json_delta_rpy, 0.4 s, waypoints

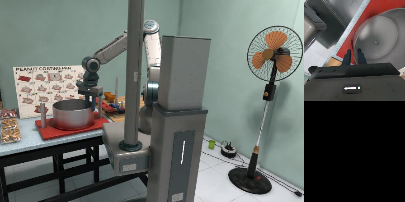R 295 259 111, 2 2 -100, 57 82 3, 20. Base. Camera -785 360 489, 89 -36 -29, -35 -93 7

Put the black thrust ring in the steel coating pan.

{"arm": {"position": {"x": 8.3, "y": -10.5, "z": 87.3}, "rotation": {"roll": 0.6, "pitch": -0.2, "yaw": -0.1}, "grip": 0.21}, "base": {"forward": 0.1, "left": 0.0, "turn_left": 0.0}}
